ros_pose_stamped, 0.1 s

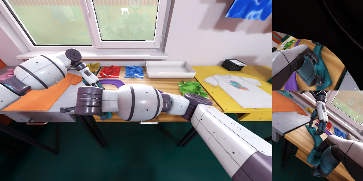R 573 181 783, 1 2 -100, 100 9 1, 60, tips 22 18 154, 30 98 155, 6 98 155. L 741 292 783, 0 -1 -100, 46 89 -1, 60, tips 21 -17 153, 30 -98 155, 6 -98 155. Base. Head 0 42. Camera 264 0 1223, 74 0 -67, 0 -100 0
right_pose: {position: {x: 0.5735, y: 0.1806, z: 0.7828}, orientation: {x: -0.673, y: -0.740, z: -0.008, w: 0.003}}
right_gripper: {position: 0.0600}
right_thumb: {thumb_x: 0.0216, thumb_y: 0.0176, thumb_z: 0.1535}
right_index: {index_x: 0.0300, index_y: 0.0981, index_z: 0.1545}
right_middle: {middle_x: 0.0060, middle_y: 0.0980, middle_z: 0.1548}
left_pose: {position: {x: 0.7412, y: 0.2917, z: 0.7827}, orientation: {x: 0.236, y: 0.972, z: -0.003, w: 0.003}}
left_gripper: {position: 0.0598}
left_thumb: {thumb_x: 0.0213, thumb_y: -0.0175, thumb_z: 0.1534}
left_index: {index_x: 0.0296, index_y: -0.0978, index_z: 0.1545}
left_middle: {middle_x: 0.0058, middle_y: -0.0977, middle_z: 0.1547}
base: {forward: 0.0000, left: 0.0000, turn_left: 0.000}
head: {pan: 0.001, tilt: 0.732}

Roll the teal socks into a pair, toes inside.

right_pose: {position: {x: 0.5733, y: 0.1806, z: 0.7808}, orientation: {x: -0.672, y: -0.740, z: -0.006, w: 0.006}}
right_gripper: {position: 0.0598}
right_thumb: {thumb_x: 0.0216, thumb_y: 0.0178, thumb_z: 0.1535}
right_index: {index_x: 0.0301, index_y: 0.0977, index_z: 0.1545}
right_middle: {middle_x: 0.0050, middle_y: 0.0980, middle_z: 0.1548}
left_pose: {position: {x: 0.7411, y: 0.2916, z: 0.7808}, orientation: {x: 0.237, y: 0.971, z: -0.002, w: 0.002}}
left_gripper: {position: 0.0600}
left_thumb: {thumb_x: 0.0212, thumb_y: -0.0178, thumb_z: 0.1534}
left_index: {index_x: 0.0301, index_y: -0.0979, index_z: 0.1545}
left_middle: {middle_x: 0.0059, middle_y: -0.0992, middle_z: 0.1549}
base: {forward: 0.0001, left: 0.0001, turn_left: 0.000}
